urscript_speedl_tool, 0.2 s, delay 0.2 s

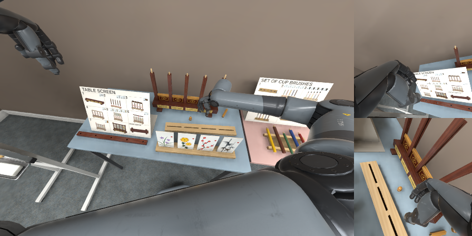R 171 594 461, 8 95 -29, -42 30 86, 38, tips 17 19 124, 26 74 124, 6 74 125, -13 40 67. L -337 180 307, 0 100 0, 45 0 -89, 30, tips 17 -24 124, 26 -70 125, 6 -70 125, -13 -40 67. Base. Head -12 55. Camera 723, 0 82 57, 100 0 0

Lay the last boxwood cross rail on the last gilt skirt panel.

speedl(in_tool([-0.201, -0.083, 0.076, -0.26, -0.06, -0.61]), a=5) # right
rq_move(155) # right
set_thumb([0.000, 0.000, 0.000]) # right
set_index([0.000, 0.000, 0.000]) # right
set_middle([0.000, 0.000, 0.000]) # right
set_ring([0.000, 0.000, 0.000]) # right
speedl(in_tool([0.000, 0.000, 0.000, 0.00, 0.00, 0.00]), a=5) # left
rq_move(173) # left
set_thumb([0.000, 0.000, 0.000]) # left
set_index([0.000, 0.000, 0.000]) # left
set_middle([0.000, 0.000, 0.000]) # left
set_ring([0.000, 0.000, 0.000]) # left
set_base([0.000, 0.000, 0.00])
set_head([0.00, 0.00])
